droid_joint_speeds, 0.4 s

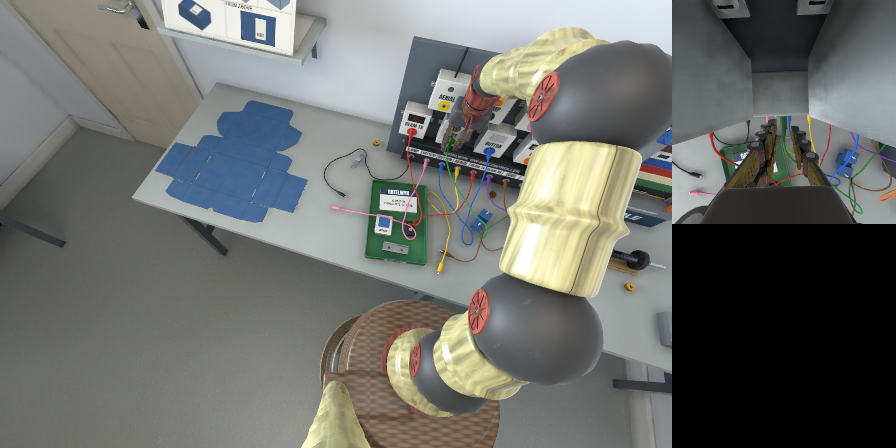R joints 12 13 36 80 0 40 4, 668 -134 202, 18 -4 -98, -26 -97 0, 22. Torso joints 187. Base. Camera 42 193 907, 43 2 -90, 5 -100 0

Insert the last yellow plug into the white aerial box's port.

[-0.03, -0.35, 0.07, 0.33, -0.18, -0.01, 0.73, 0.84, 0.000, 0.000, 0.000, 0.000]
